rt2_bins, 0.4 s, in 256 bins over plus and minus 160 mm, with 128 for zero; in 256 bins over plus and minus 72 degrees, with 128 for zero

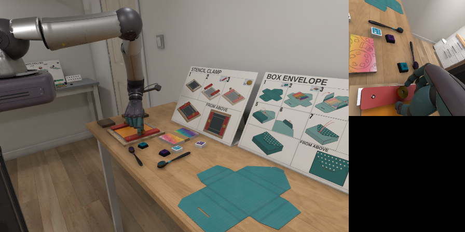R 455 42 38, 0 0 -100, -58 -82 0, 23, tips 18 21 124, 16 74 125, 7 44 66, -10 42 58, -22 40 53. Base. Camera 68 -863 419, 50 80 -32, 83 -55 -8

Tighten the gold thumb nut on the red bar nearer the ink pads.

0 132 125 128 128 127 146 192 127 129 128 127 127 128 128 128 132 128 127 132 128 128 129 128 128 128
